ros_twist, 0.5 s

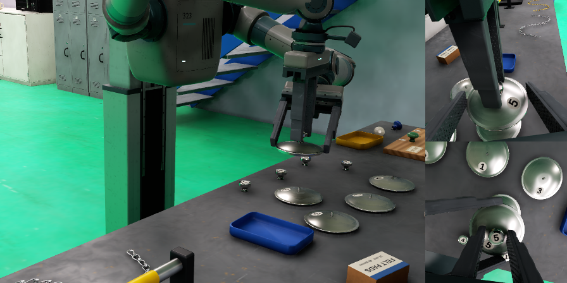R 678 -319 137, 0 0 -100, 13 -99 0, 35. L 677 -318 116, 29 -82 -50, -94 -34 0, 97. Camera 1195 -1265 413, -60 76 -27, 78 63 4

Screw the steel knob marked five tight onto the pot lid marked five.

right_twist: {linear: {x: -0.001, y: -0.001, z: 0.000}, angular: {x: 0.00, y: 0.00, z: -0.94}}
right_gripper: {position: 0.024}
left_twist: {linear: {x: 0.000, y: 0.000, z: 0.000}, angular: {x: 0.00, y: 0.00, z: 0.00}}
left_gripper: {position: 0.088}
